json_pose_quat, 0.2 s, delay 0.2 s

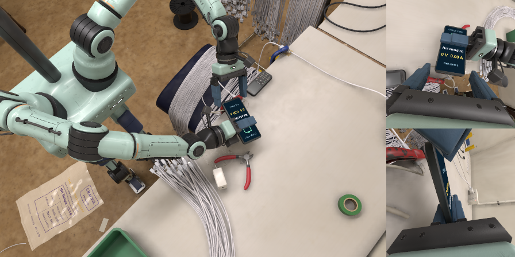R 463 344 69, 27 90 -34, 27 27 92, 13. L 367 356 108, 46 -42 -78, -27 -91 33, 94. Camera 690 -8 986, -35 21 -91, 71 69 -12
{"right": {"position": [0.463, 0.344, 0.069], "rotation": [0.029, 0.193, 0.795, 0.574], "gripper": 0.013}, "left": {"position": [0.367, 0.356, 0.108], "rotation": [0.199, 0.940, -0.086, 0.263], "gripper": 0.094}}

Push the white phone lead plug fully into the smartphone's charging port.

{"right": {"position": [0.452, 0.308, 0.076], "rotation": [0.028, 0.193, 0.795, 0.574], "gripper": 0.000}, "left": {"position": [0.334, 0.362, 0.112], "rotation": [0.174, 0.942, -0.095, 0.272], "gripper": 0.054}}
